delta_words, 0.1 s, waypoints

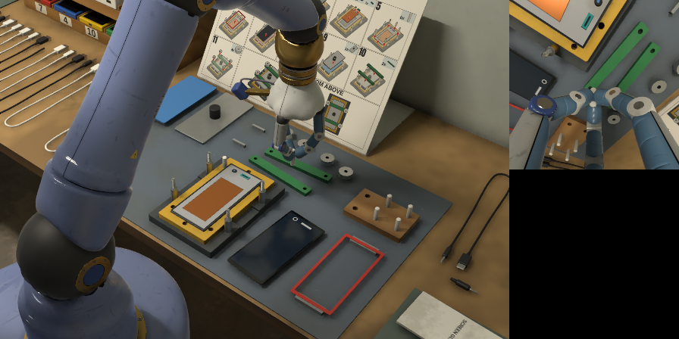R 81 778 960, 0 100 0, 57 0 82, 2, tips 0 -9 146, 7 4 146, -9 5 146. Base. Camera 865, 1 65 76, 100 -2 0

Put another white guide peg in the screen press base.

R left 58 down 3 away 10 ccw 1 close 2t500511494i485491490m515491491 B500500499
